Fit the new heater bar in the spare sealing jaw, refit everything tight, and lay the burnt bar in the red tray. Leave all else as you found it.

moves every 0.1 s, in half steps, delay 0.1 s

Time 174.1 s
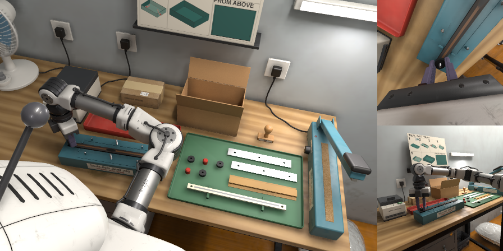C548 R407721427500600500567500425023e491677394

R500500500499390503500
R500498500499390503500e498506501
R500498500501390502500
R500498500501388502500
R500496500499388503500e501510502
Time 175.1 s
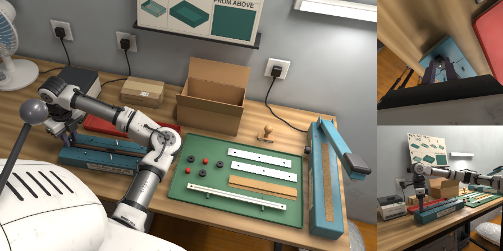C548 R407720427500600500555500583023e490681394

hold
hold
R500486500
R500470500e498464496
R500450500e503442492
R506438499e502440490
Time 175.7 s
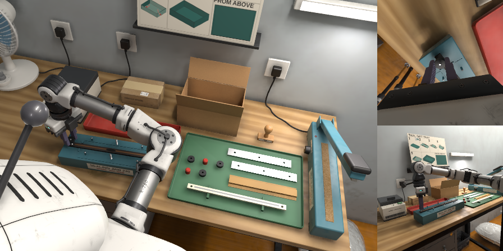C548 R407717427500600500554500584023e490679394

R538438495500510500500
R572452488500518500500
R601466483500528500500e586468448
R611480480500536500500e591460436
R614490478499542498500e590468430
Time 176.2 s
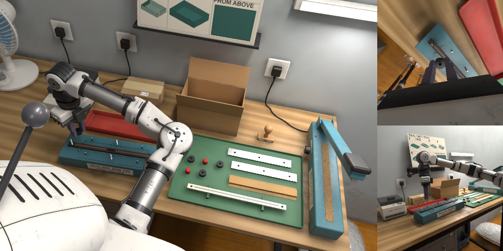C548 R420705425500600500563500578023e500668388

R613494479498544501500e586490430
R614498481498544501500e580498428
R615500480499546498500e573500427
R614502478499548498500e569502423
R613504479499550498500e563504421
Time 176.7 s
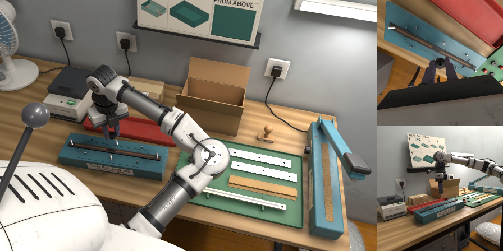C548 R448703421500600500587500549023e521664370

R614506481500550500500e556504420
R614508481499550498500e553506418
R615510480499550498500e546508419
R614512478499550498500e540508419
R613516479500550500500e536508419
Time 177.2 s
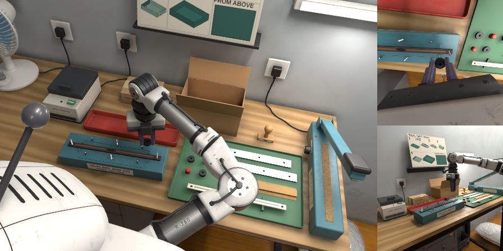C548 R477705416500600500600500507023e536666349

R611518480500550500500e529510425
R612522482500548500500e525514429
R613526479499546498500e520514434
R611532480499544498500e517518440
R609536481499542498500e514520444
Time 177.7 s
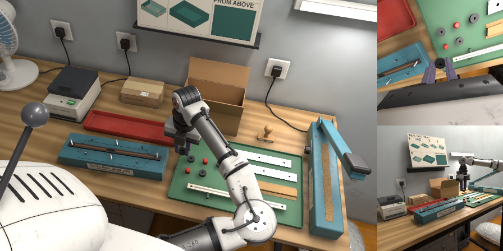C548 R506710411499600500594500465023e543669330

R603546482500540500500e512526452
R597556483500536500500e510528457
R576568486500524500500e508532467
R555572490501514497500
R529570495
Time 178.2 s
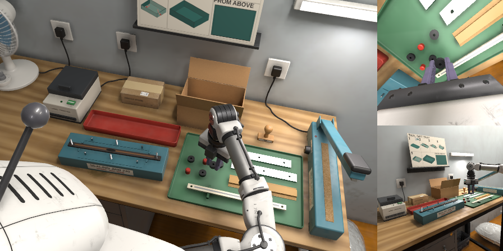C548 R530722407499600499578500438023e546676319

R511560499
R500544500
R500528500
R500512500
hold
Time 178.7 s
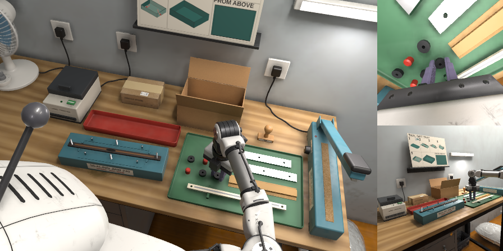C548 R534736407500600500577500436023e547683317

hold
R500504500500500500510
hold
hold
hold
hold
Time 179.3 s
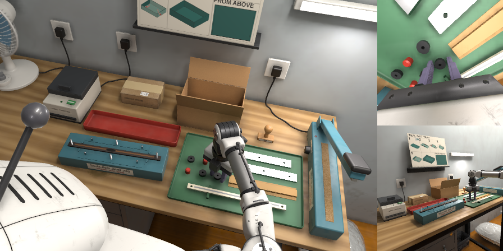C548 R534736407500600500577500436033e547684317

R500498500
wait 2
R500486500e499488503
R498470501e498478505
R492444502500506500500e497466504
R479424504500512500496e496460509
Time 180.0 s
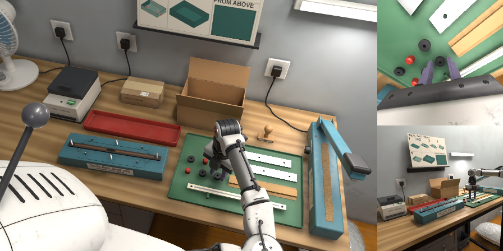C548 R534732407500600500576500436033e547681317

R453416508498522501500e493454521
R424420514498530501500e490450530
R403434517500536500500e487450540
R394448520500540500500e485456546
R387462521500542500500e482462554
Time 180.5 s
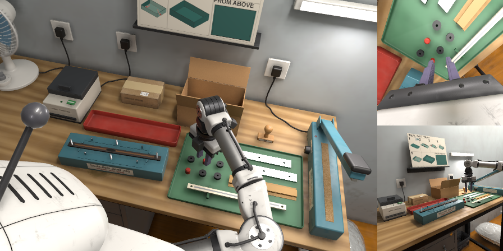C548 R518713409501600500559500419029e545670323

R384472523498544501500e480462557
R381480522498546501500e475462562
R381484522500546500500e470462564
R381490522500546500500e466464566
R381494522501544502500e461466569
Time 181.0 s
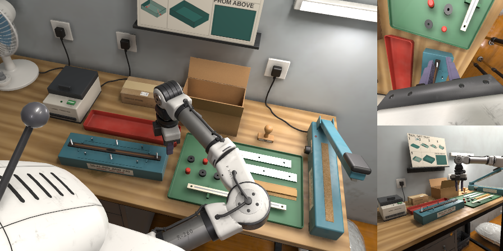C548 R488707414501600500524500403029e539660338

R381502522501542502500e461488578
R383508521500540500500e458508586
R389514520500534500500e455508581
R402518518500528500500e452496569
R422524514500518500500e462496553
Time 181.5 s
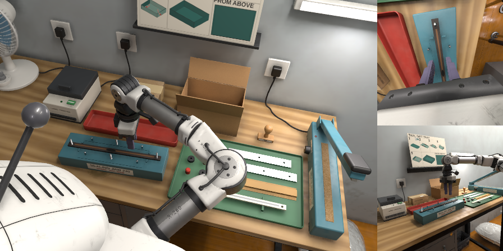C548 R459709419500600500491500400029e528657357

R443530511501510502500e471506541
R467530505e485510523
R486522503
R498512501500500500500
hold
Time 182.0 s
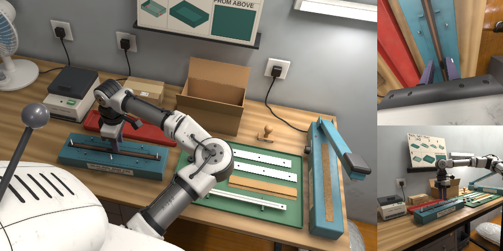C548 R449715421500600500484500401029e522657366

hold
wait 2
R500510500
R500520500
R500532500500498500500
R500536500
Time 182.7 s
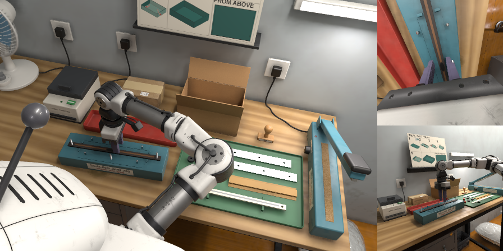C548 R449718421500600500484500401029e522659366

R500532500
R500520500500500500481
R500510500
R499504498500502500500
Re499492498
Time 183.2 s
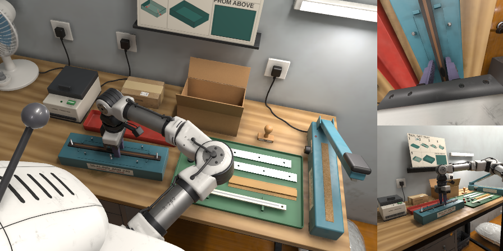C548 R449724421500600500485500401020e522662367

hold
hold
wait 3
R501488502
R500472500
R500452500
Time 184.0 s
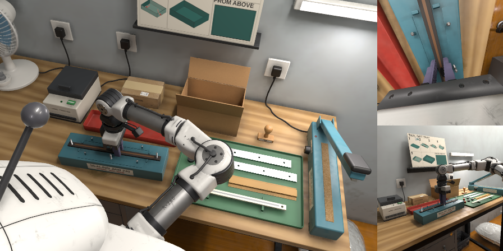C548 R449723421500600500484500401017e522661367

R503440505
R511442535e486474503
R520456566
R528480591500502500500
R531502601500504500500e469516540
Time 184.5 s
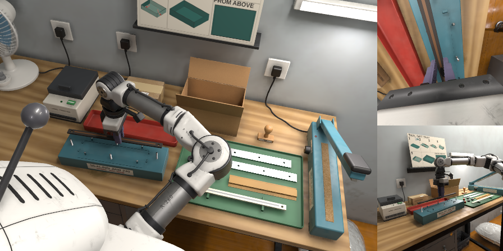C548 R451710427500600500484500401017e519656368

R532522605e466524544
R530536599502504499500e467528541
R526552583e471532537
R519558564
R512558541
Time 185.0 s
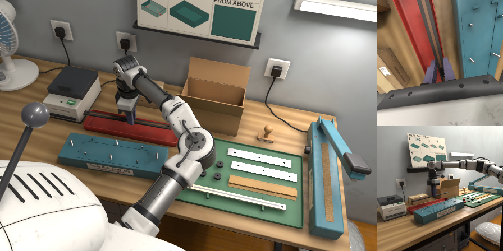C548 R457716451500600499481499402017e511663378

R507554523502502499500
R504540509
R502526504
R500512500
hold
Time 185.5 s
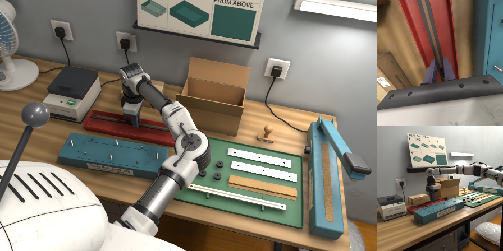C548 R459727457500600500480500402017e510669382

hold
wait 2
R497510499
R496520500
R496534502e501514502
R498540501e501514502
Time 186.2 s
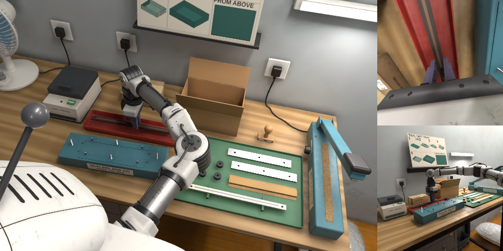C548 R459730457500600500480500402017e510671382

R500536500
R500524500
R500512500
hold
hold
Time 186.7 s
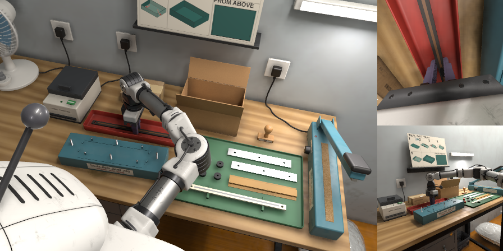C548 R459736457500600500480500402017e510673382

R502506499500500500510
R502504499
hold
hold
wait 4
R500488500
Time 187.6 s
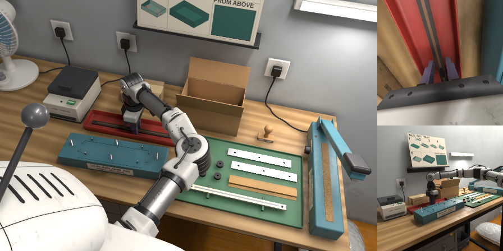C548 R459736457500600500480500402027e510674382

R500472500
R500450500
R505436497500500500503e500464491
R531434478e522462473
R563444455e550466448
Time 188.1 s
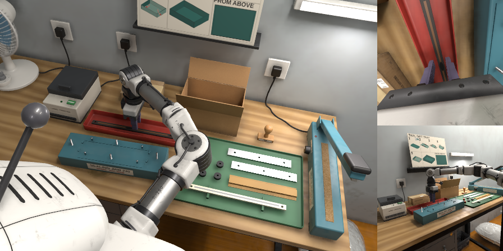C548 R460726457500600500480500402029e510670381

R586462439e571476427
R592474434498502501500e571482419
R593484431e568488417
R595488430e562492415
R596492432500500500500e558496410
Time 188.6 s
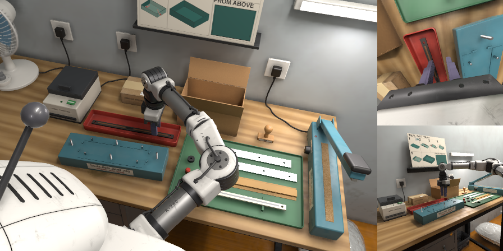C548 R481718441500600500480500402030e525663365

R596494432e553498409
R595496430e546500410
R595496430e540502410
R595500430498502501500e535506409
R596500432e528506410
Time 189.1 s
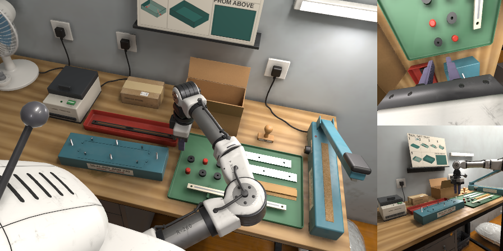C548 R506717424500600501480501402030e538663342

R595502430e523506412
R595504430e520510414
R595506430e515510414
R596508432e511512419
R594510433e506512423
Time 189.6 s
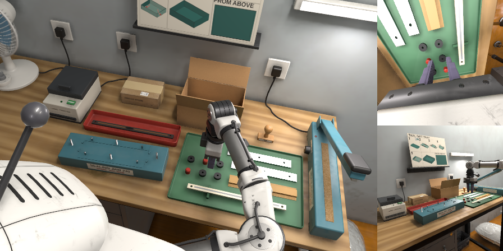C548 R530718407499600500479500402030e544665320

R594512433500502500500e503514427
R594516433e501516430
R594520433e499518436
R585524437e497518445
R575526444e497520454
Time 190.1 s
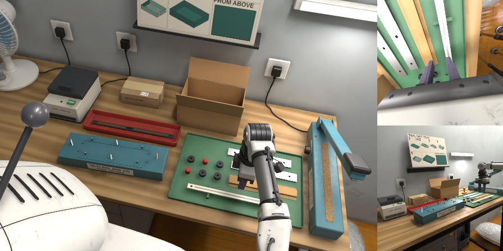C548 R554722391499600500478500402030e545669302

R557532458e498518470
R541534470
R523530484
R510522493
hold
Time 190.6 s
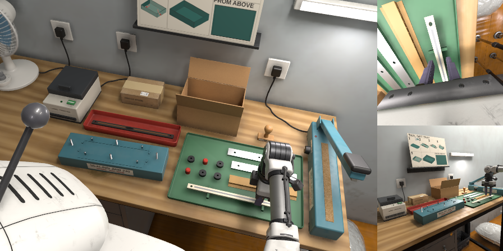C548 R565729383499600500478500402030e545674294

R500504500
hold
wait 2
R501508502
R504516503
R503520501
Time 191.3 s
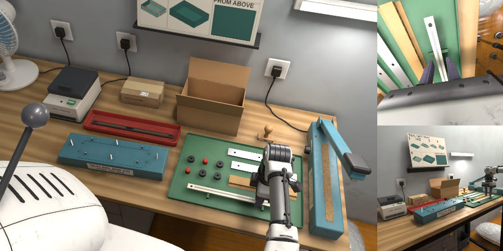C548 R565731383500600500478500402030e545675294

R502518499500500500480
hold
hold
hold
hold
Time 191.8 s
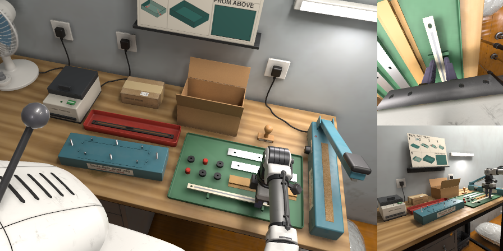C548 R566734383500600500478500402017e545677294

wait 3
R501488502
R498474501
R487450504e496470502
R471434510e495462503
R445428521e495458512
